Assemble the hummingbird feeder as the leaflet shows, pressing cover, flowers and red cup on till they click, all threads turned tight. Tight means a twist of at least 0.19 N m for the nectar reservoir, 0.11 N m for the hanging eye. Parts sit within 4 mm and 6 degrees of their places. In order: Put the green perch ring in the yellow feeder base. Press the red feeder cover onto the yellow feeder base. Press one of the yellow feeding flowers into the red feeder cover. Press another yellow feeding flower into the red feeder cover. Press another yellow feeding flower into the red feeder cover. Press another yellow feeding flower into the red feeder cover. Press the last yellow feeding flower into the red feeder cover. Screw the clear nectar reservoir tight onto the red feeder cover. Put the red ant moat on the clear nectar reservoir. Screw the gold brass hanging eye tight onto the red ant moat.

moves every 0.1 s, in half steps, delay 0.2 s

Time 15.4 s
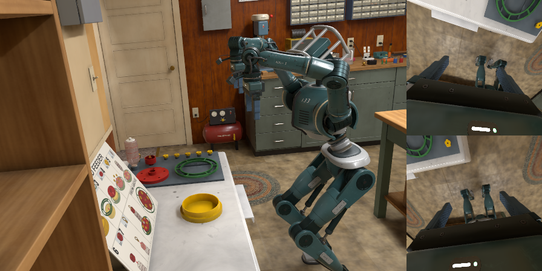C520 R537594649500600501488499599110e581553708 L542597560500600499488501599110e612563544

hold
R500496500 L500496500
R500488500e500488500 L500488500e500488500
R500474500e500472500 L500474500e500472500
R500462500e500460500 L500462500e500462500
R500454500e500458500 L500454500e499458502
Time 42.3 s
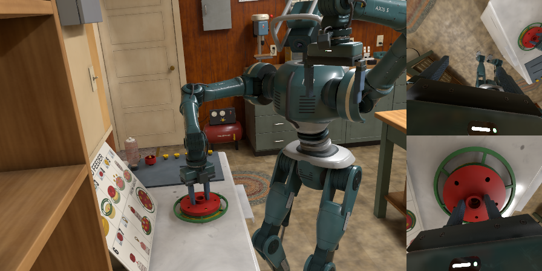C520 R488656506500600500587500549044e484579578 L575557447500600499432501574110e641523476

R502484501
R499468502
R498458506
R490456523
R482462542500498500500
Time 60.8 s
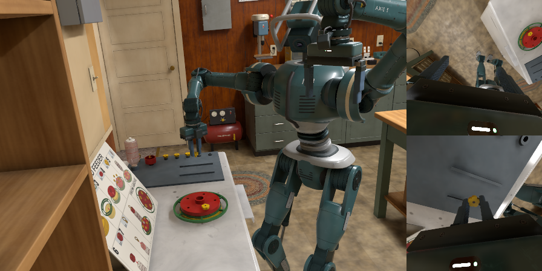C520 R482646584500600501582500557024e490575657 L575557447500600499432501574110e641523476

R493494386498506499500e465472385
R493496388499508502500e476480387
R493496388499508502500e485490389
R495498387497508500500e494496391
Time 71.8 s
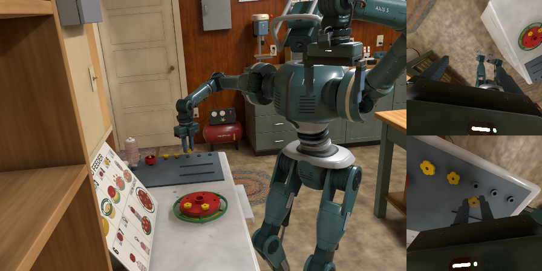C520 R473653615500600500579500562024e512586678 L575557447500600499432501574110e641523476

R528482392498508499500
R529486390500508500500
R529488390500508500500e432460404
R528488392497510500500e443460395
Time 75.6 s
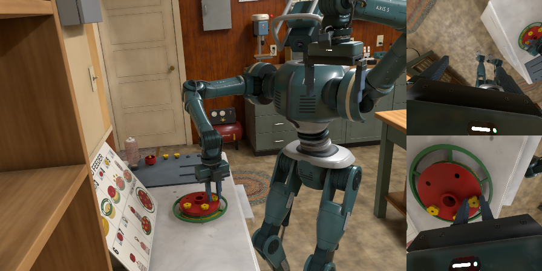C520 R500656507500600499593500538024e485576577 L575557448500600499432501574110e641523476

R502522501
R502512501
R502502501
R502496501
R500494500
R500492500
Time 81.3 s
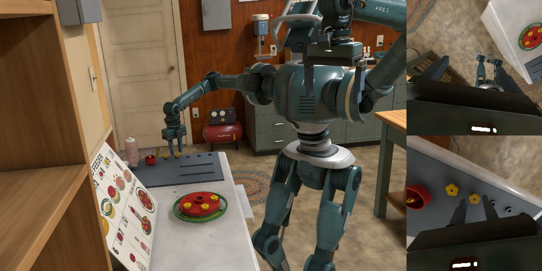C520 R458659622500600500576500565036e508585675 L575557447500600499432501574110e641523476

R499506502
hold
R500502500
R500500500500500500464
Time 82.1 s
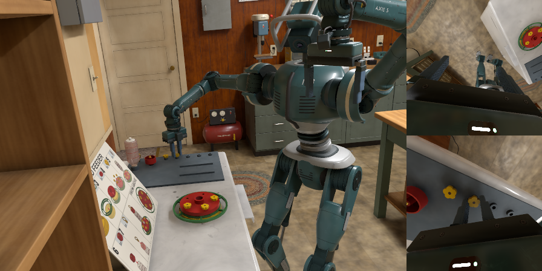C520 R457660622500600500576500565025e507584675 L575557447500600499432501574110e641523476

hold
R500492500
R500482497
R502470489
R504462477500502500500
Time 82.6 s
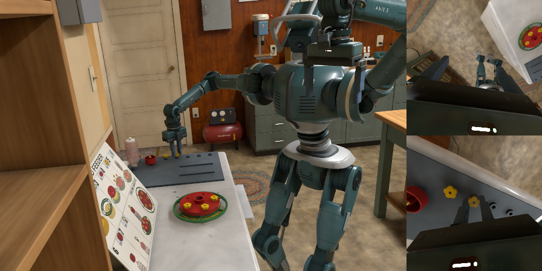C520 R457659622500600500576500565025e508584675 L575557447500600499432501574110e641523476

R508462454500504500500
R511466430500506500500
R515472410500506500500
R517478398498508499500
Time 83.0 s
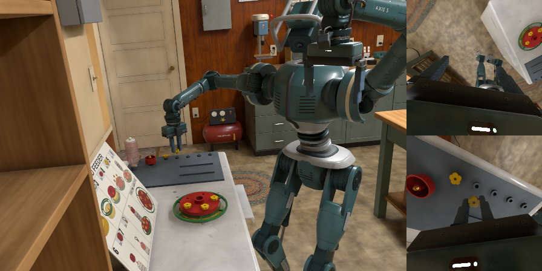C520 R459652614500600500577500563025e506584674 L575557447500600499432501574110e641523476

R519484392498508499500
R519486392500508500500
R519486392500510500500e446466419
R518488394497510500500
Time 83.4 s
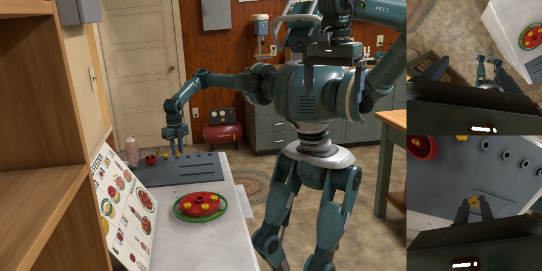C520 R463647592500600500581500559025e494579662 L575557447500600499432501574110e641523476

R516490392497508500500
R519494392500508500500
R519494392500508500500
R519496392497508500500
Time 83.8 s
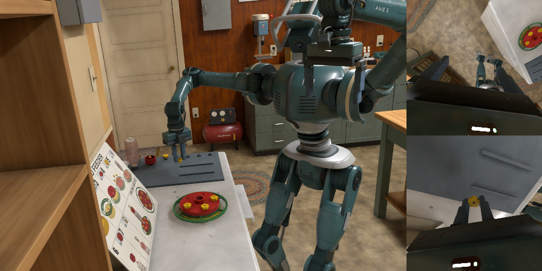C520 R467645569500600500585500553025e483572643 L575557447500600499432501574110e641523476

R519498392497508500500e486484398
R518500394500510500500e492486393
R516500392500510500500e499496394
R518504394499508502500e506508399
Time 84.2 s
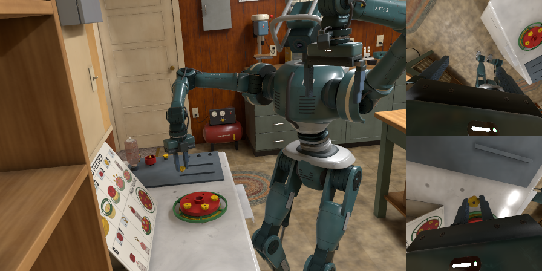C520 R471644545500600500588500547025e477569620 L575557447500600499432501574110e641523476

R518508399499508502500e512512407
R517512407497508500500e516516411
R513518427e516518429
R508524451500504500500e515516449
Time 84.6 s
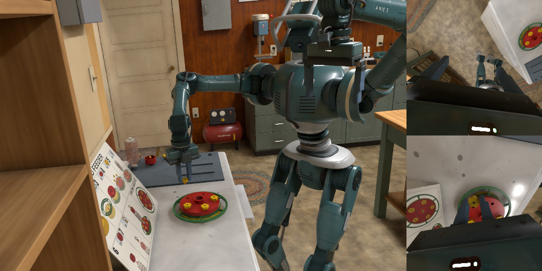C520 R475645522500600501591500541025e479570597 L575557447500600499432501574110e641523476

R501522477
R500516494
R500508500
R500504500
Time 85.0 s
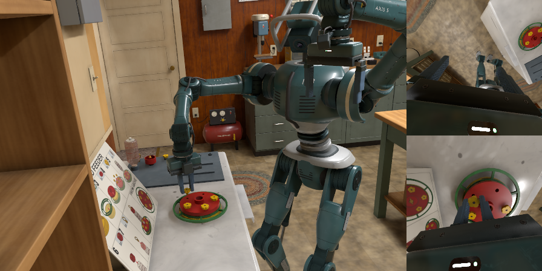C520 R476650513500600500592500539025e482573585 L575557447500600499432501574110e641523476

hold
hold
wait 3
R499508502
R497516500
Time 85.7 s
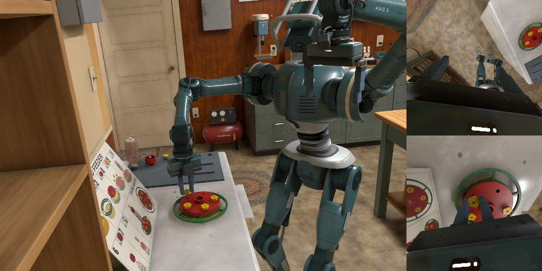C520 R476651513500600500592500539025e482574585 L575557447500600499432501574110e641523476

R497516500
R500510500
R500512500
R500518500
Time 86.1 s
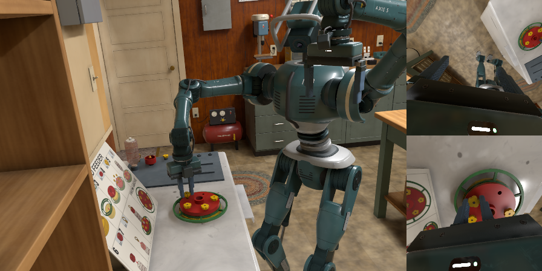C520 R476653513500600500592500539025e482575585 L575557447500600499432501574110e641523476

R500520500
R500522500
R499528502
R499530502
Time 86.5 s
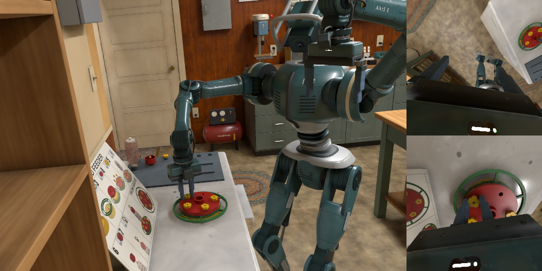C520 R476655513500600500592500539025e482577585 L575557447500600499432501574110e641523476

hold
hold
R499526502
R499520502
R500510503
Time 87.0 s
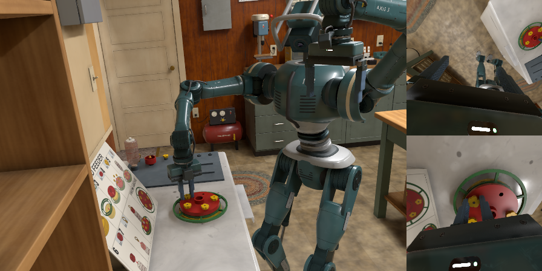C520 R476656513500600500592500539024e482577584 L575557448500600499432501574110e641523476

R502502501
R500496500
R500492500
R500492500
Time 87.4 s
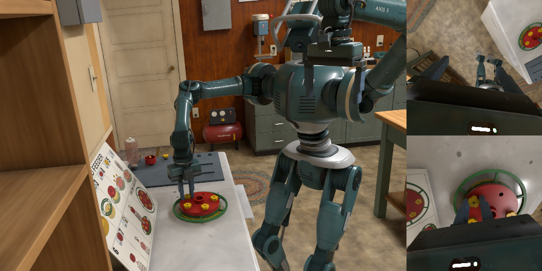C520 R476656513500600500592500539024e482577585 L575557447500600499432501574110e641523476

R500494500
hold
R500496500
hold
hold
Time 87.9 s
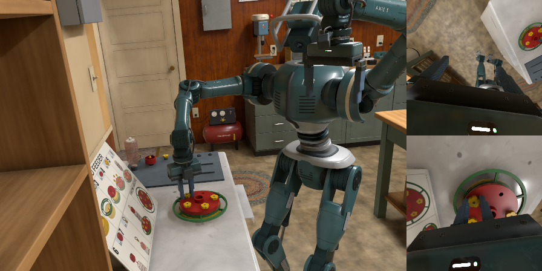C520 R476655513500600500592500539024e482576585 L575557447500600499432501574110e641523476

hold
R500502500
R500506500
R500506500
R500504500500500500512
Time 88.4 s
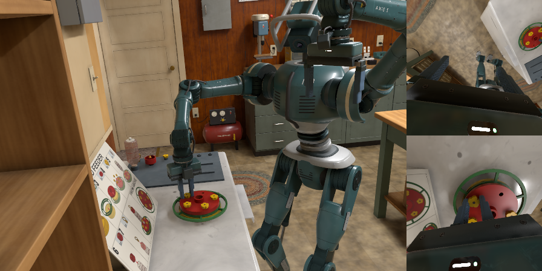C520 R476655513500600500592500539024e482577585 L575557447500600499432501574110e641523476

hold
hold
hold
R502498501
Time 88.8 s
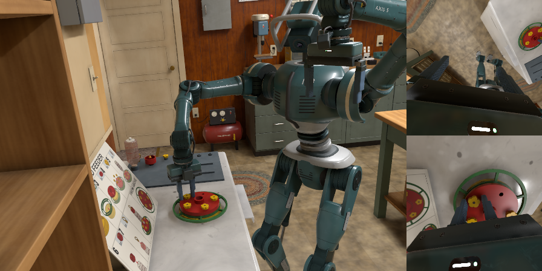C520 R476656513500600500592500539036e482577585 L575557447500600499432501574110e641523476

R500492500
R500482500
R499468507
R496458517500498500500
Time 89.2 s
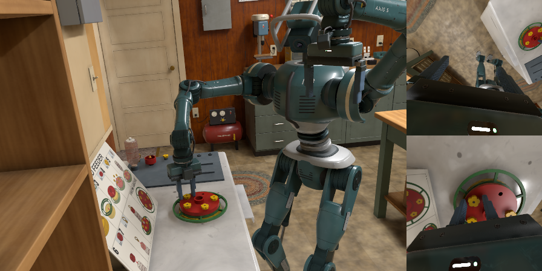C520 R476654513500600500592500539036e482576585 L575557447500600499432501574110e641523476

R487460539500496500500
R481470565500494500500
R475480587500494500500
R470488601500492500500
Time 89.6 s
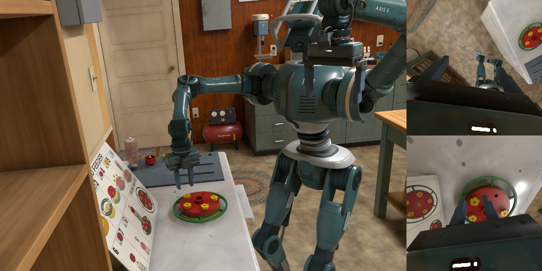C520 R474646520500600500591500541036e480572590 L575557447500600499432501574110e641523476

R468492607500492500500e492492604
R468494607501492498500e500490601
R469496606501492498500
R468500607501492498500
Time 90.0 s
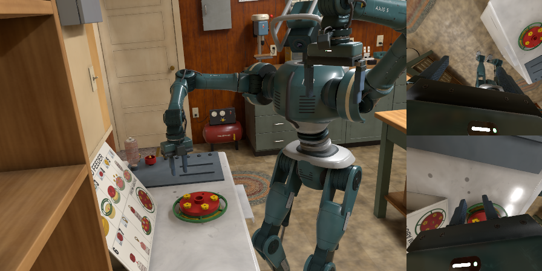C520 R467644542499600499589501546036e477570612 L575557447500600499432501574110e641523476

R467502609500490500500
R469502609502490501500
R471504607503492500500
R469506606501492498500
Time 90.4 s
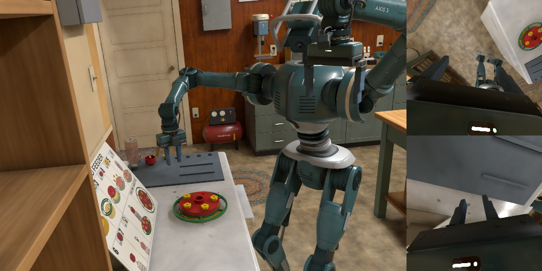C520 R460643568499600499585501553036e481572639 L575557447500600499432501574110e641523476

R468508607500492500500
R468510607500492500500
R468512607503492500500
R468516607503492500500
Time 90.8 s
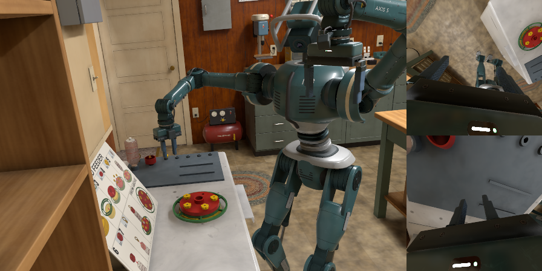C520 R454645589500600499582501557036e488575653 L575557447500600499432501574110e641523476

R470518601500492500500
R473520596500494500500
R477526575502494501500
R485530551
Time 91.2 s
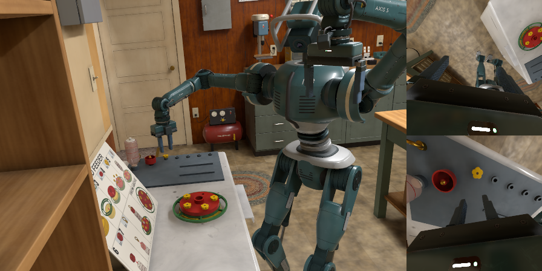C520 R446649614500600499578500562036e499580667 L575557447500600499432501574110e641523476

R493524526
R498516509
R500510500
hold
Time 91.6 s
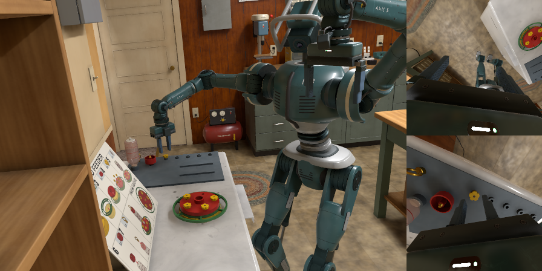C520 R444654621500600500577500564036e500581669 L575557447500600499432501574110e641523476

hold
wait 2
R500506500
R500514500
R499522502
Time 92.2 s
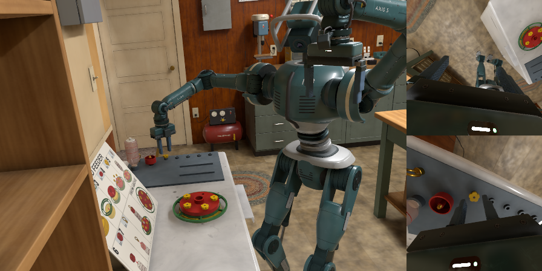C520 R444655621500600500577500564036e500581669 L575557447500600499432501574110e641523476

R499526502
R500520500
R500510500
R500504500
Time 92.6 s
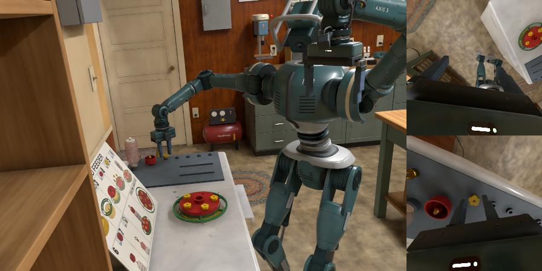C520 R444659621500600500577500564036e499581668 L575557447500600499432501574110e641523476

R500504500
hold
hold
R500500500500500500464
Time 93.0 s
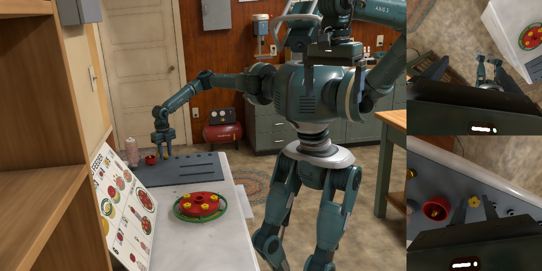C520 R444661621500600500577500564036e499581667 L575557447500600499432501574110e641523476

hold
hold
hold
hold
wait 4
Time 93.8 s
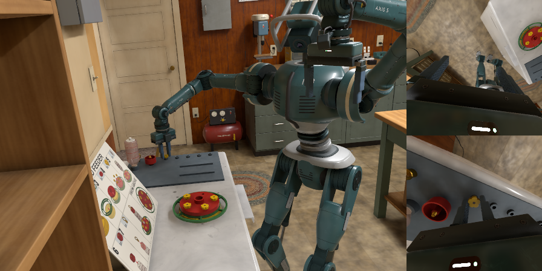C520 R444661621500600500577500564025e499581667 L575557447500600499432501574110e641523476

hold
R500492500
R500482497
R506472487500502500500
R514464472500504500500
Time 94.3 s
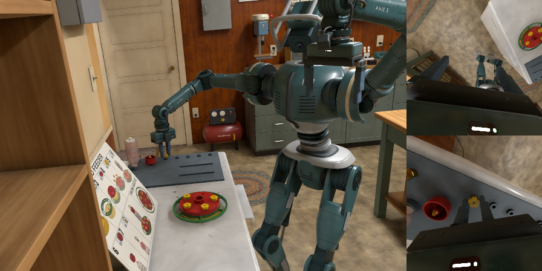C520 R444660621500600500577500564024e499581667 L575557447500600499432501574110e641523476

R522464450500504500500
R532470427500506500500
R539476412500508500500
R543480405498508499500e466482460 Le500500500
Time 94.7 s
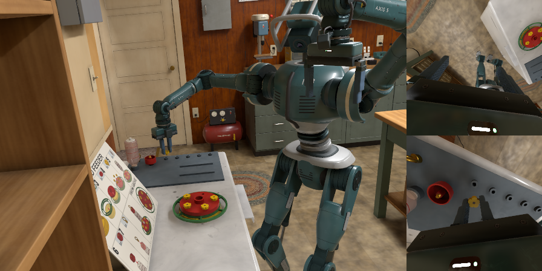C520 R449652610499600500579500561024e498580666 L575557447500600499432501574110e641523476

R543482402498506499500
R541482401500506500500
R545488402501508498500
R544488400498508499500
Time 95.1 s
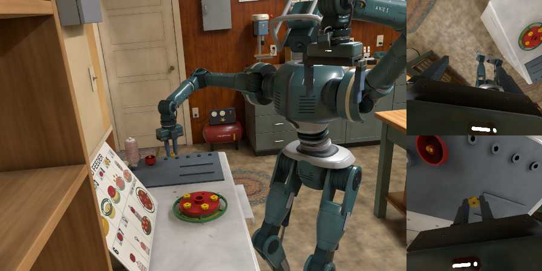C520 R457648592499600500582500557024e492577659 L575557447500600499432501574110e641523476

R544490400498508499500
R545492402498508499500
R544494400499508502500e471480414
R544496400499508502500e476478408
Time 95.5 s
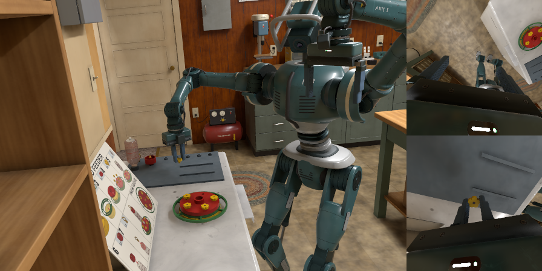C520 R468645568500600501586499551024e482572640 L575557447500600499432501574110e641523476

R544498400498508499500e482486405
R544498400498508499500e489492403
R544500400500508500500e494496403
R544504403500506500500e501498401
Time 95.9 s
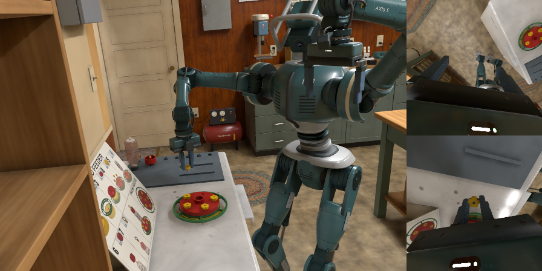C520 R477645549500600500589500546024e478569624 L575557447500600499432501574110e641523476

R541508406497506500500e507502406
R538512414497506500500e512504415
R531518434500506500500e512512434
R520522456500504500500e511514451
